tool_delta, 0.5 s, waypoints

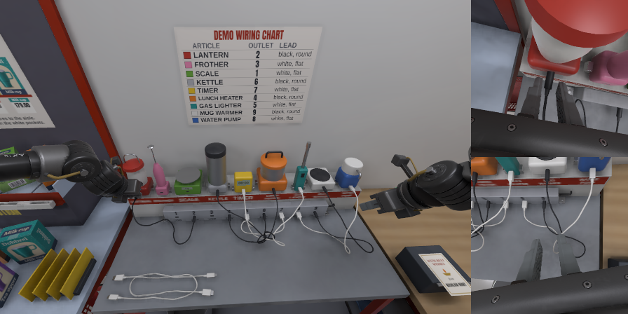R 383 447 380, -15 86 49, 96 0 29, 23. L -369 542 508, -3 87 50, 100 1 4, 21. Base. Head -3 36. Camera 694, 0 59 81, 100 0 0

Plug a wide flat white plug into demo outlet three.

R500499500 L433511445523502461507 B500500500
